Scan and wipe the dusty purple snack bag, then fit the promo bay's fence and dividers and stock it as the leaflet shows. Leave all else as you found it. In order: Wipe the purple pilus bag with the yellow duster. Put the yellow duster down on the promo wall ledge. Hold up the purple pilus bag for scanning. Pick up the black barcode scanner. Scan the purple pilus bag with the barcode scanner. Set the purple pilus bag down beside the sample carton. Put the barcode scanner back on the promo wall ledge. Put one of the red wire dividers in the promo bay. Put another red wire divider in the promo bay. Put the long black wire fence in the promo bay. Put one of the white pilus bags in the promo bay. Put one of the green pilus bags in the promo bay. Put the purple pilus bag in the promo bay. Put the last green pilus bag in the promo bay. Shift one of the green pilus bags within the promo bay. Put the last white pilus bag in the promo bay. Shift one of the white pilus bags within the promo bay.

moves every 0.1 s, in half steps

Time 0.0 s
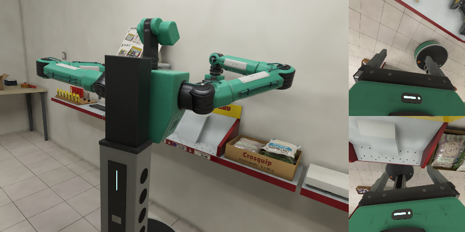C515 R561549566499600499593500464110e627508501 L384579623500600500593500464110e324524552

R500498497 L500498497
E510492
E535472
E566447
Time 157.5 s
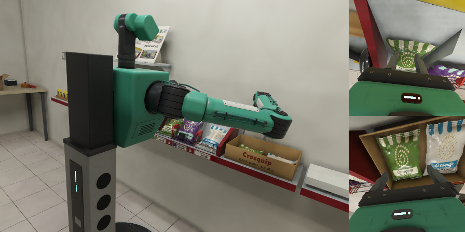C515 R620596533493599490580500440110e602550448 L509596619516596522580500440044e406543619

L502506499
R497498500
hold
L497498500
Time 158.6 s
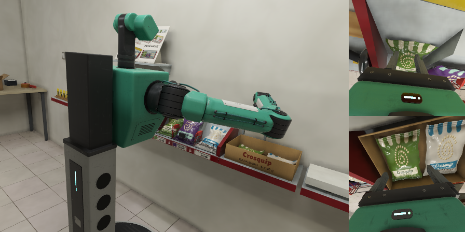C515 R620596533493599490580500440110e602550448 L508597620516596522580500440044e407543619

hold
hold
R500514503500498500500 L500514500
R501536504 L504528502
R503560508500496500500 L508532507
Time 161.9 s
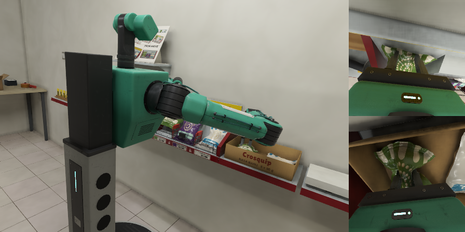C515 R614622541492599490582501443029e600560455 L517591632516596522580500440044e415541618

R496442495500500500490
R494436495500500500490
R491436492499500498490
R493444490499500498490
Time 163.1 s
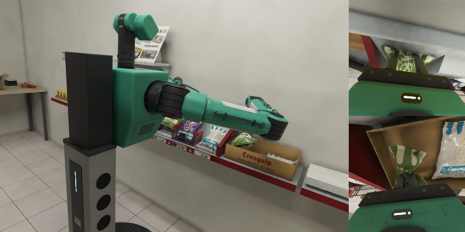C515 R612604538493599490582500443010e601554452 L517591632516596522580500440044e415540618

R497498500500500500495
hold
hold
hold
hold
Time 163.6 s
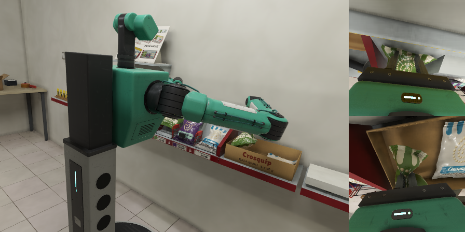C515 R612604538493599490582500443010e601554451 L517591632516596522580500440044e415540618

hold
hold
R498474494503500498500
R496448488506500495500
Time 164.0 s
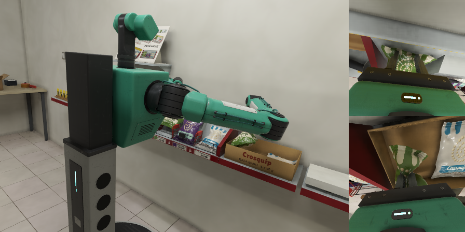C515 R612600538494600492582500443010e602553451 L517591632516596522580500440044e415540618

R489420486511500492500
R478406487514500489500
R455414504518502487500e504470479
R431432524519502486500
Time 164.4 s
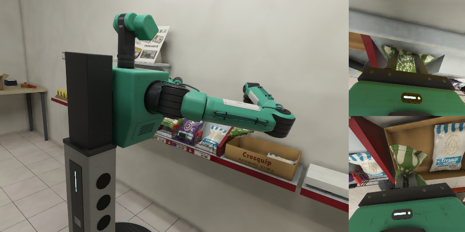C515 R606583537503600504582500442010e603547444 L517591632516596522580501440044e415540618

R415460543518500487500
R406482555519500488500
R404496559517500490500
R406496558516500491500
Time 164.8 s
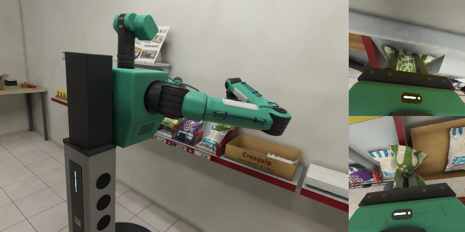C515 R586579548512598517582500442010e602548450 L517591632516596522580500440044e415540618

R406496558514500489500e493506565
R404496559516500488500e489502573
R404494559516500488500
R404494559517500490500
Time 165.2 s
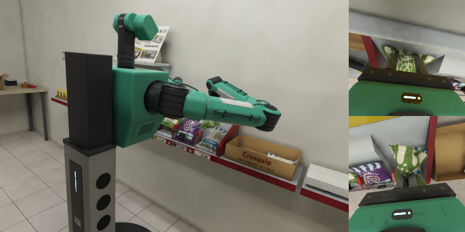C515 R566579561521594528581499442010e600549465 L517591632516596522580500440044e415540618

R406496558517500490500
R405496556516500488500
R405496556516500488500e465502591
R406494558517500490500
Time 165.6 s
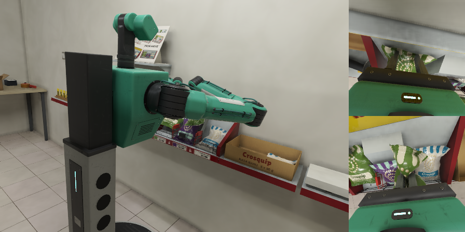C515 R547578574528588539581499441010e594550484 L517591632516596522580500440044e415540618

R406494558516502491500
R405494556514502489500
R405494556516500488500e441496589
R408494557516500488500e438494584
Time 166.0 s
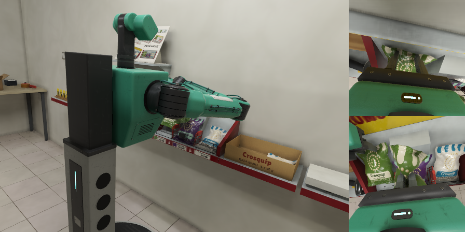C515 R526578586536580548580499441010e582550504 L517591632516596522580500440044e415540618

R408494557517500490500e433494580
R409496555516500488500
R409498558516500488500
R414500559516498488500
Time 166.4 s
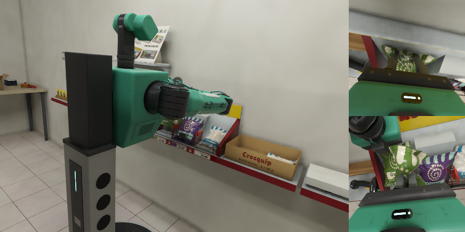C515 R507577599543571556580500440010e566549521 L517591632516596522580500440044e415540618

R430502550517498490500e436496548
R452502536517494490500e457496530
R472504523519488488500e487494510
R488508514522482486500
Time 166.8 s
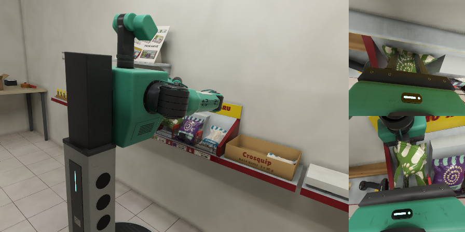C515 R497579607544559568583500445010e556549528 L517591632517596522580500440044e415540618

R496508508526480485500
R499510506528480484500
R500512507531482482500
R500516507531486482500
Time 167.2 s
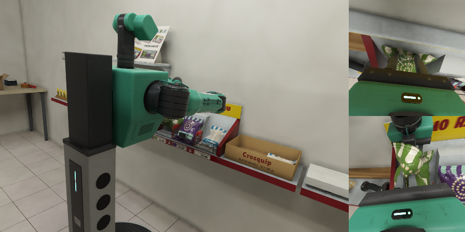C515 R497581609540537584590501457010e559550526 L517591632517596522580500440044e415541618

R505522506531494482500e499514498 L503498500
R506528505532498483500e490520503
R505538504524500489500e488530501
R505546504514500495500e492530499
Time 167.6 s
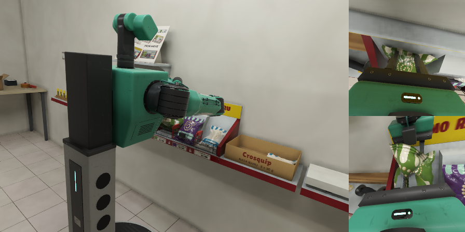C515 R498589610541516590591500458010e558554526 L517591632516596522580500440044e415540618

R505550504503502498500e492530499
R508548504494504502500e492526499
R514540509484510509500e496518498
R520528513478514514500
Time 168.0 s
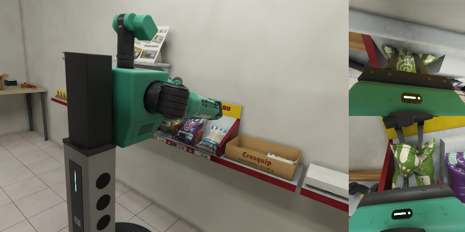C515 R500598612545523587589500454010e556559526 L517591632516596522580500440044e415540618

R518518511478512511500
R513510508483508508500
R510506503491506504500
hold
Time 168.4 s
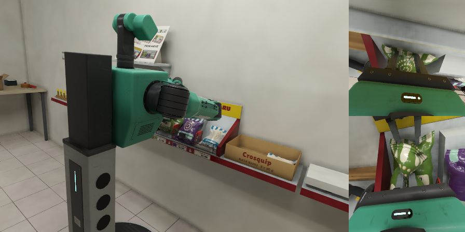C515 R502600614548534581586500449010e556560526 L517591632516596522580500440044e415540618

hold
hold
hold
hold
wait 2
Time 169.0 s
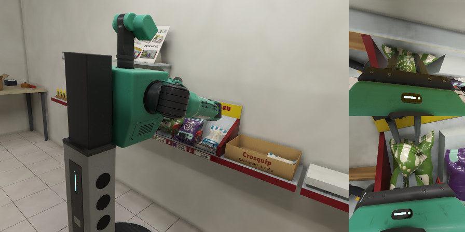C515 R502600614548534581586500449010e556561526 L517591632516596522580500440044e415540618

hold
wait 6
R503500500500500500540
R503500500500500500540
R503500500500500500540
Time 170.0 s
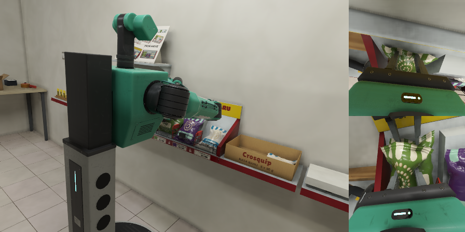C515 R502600614548535581586500449050e556561526 L517591632516596522580500440044e415540618

R502498499502500499540
R500498497502500499540
R500498497500500500521
hold
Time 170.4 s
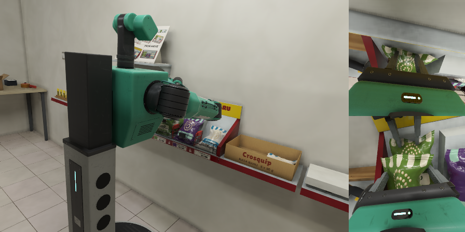C515 R502600614548534581586499449110e556561526 L517591632516596522580500440044e415540618

hold
hold
R494494489
R485488474
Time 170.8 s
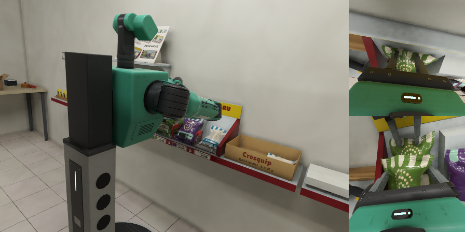C515 R502600613548534581586499449110e556561526 L517591632516596522580500440044e415540618

R477482460e501492502
R474478452
R475474454495502504500
R482474459486504511500
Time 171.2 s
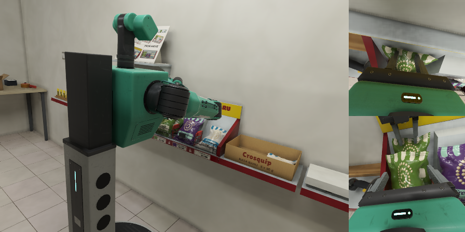C515 R497596604548536580586500449110e556560526 L517591632516596522580500440044e415540618

R489472468479508516500
R498472477473510518500e501492502
R498472481472508519500e501490502
R500472483472508519500e503492500
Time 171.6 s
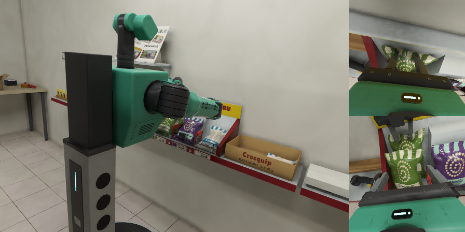C515 R495590599546556569583500444110e556558526 L517591632516596522580500440044e415540618

R501478484475508516500
R502482489481506512500
R500488493489502508500
hold
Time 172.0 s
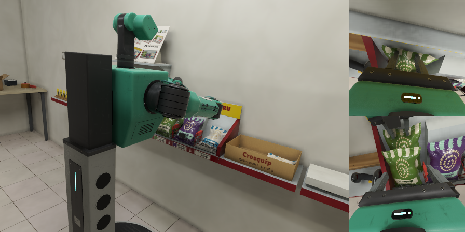C515 R495586597543569558581500441110e556558527 L517591632516596522580500440044e415540618

hold
hold
hold
hold
R505500496
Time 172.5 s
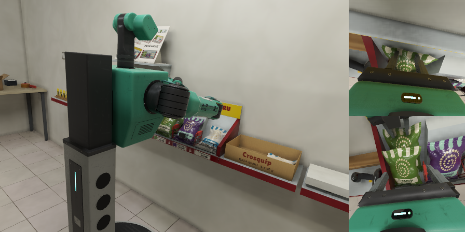C515 R495586597542570558581500441110e556558527 L517591632516596522580500440044e415540618

R505500496500502500500
hold
hold
hold
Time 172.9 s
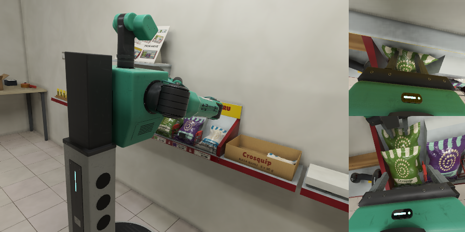C515 R496587597543570557580500440110e556558526 L517591632516596522580500440044e415540618

hold
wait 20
R518492484498500501500
R540484467495500504500
R564478449492500509500e565490454
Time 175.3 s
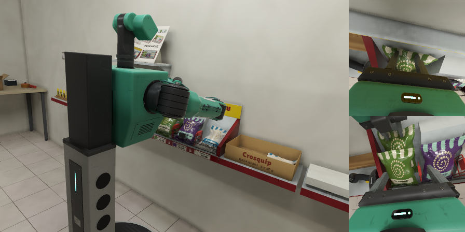C515 R501585592541572556580500440110e560558524 L517591632516596522580500440044e415540618

R579478439487500510500e584460442 L500496497
R589480436487500510500e587460430 L494488489
R590486437487500510500e580482420 L488476477
R594494439486500511500e577496410 L484468452
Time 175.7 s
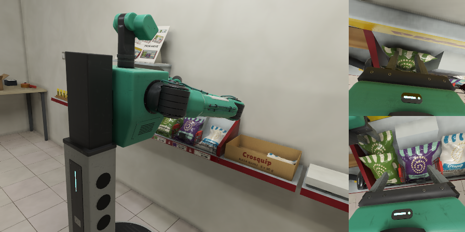C515 R520581580536580549581500441110e577552509 L516588629516596522580500440044e414539618

R597498440486500511500e571498405 L487464430500500500497
R597500443487500510500e563496403 L508470414
R598500441487500510500 L533480403
R598500444487500510500 L550494403
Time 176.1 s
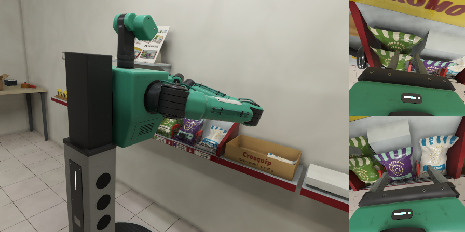C515 R541582568529587541581501441110e592552488 L519583611517596522580500440041e417537618

R598502444486502508500 L561498407
R596502445486502508500 L569500411
R594500445487500510500 L572500416500500500503e596494471
R595498444487500510500 L577500423
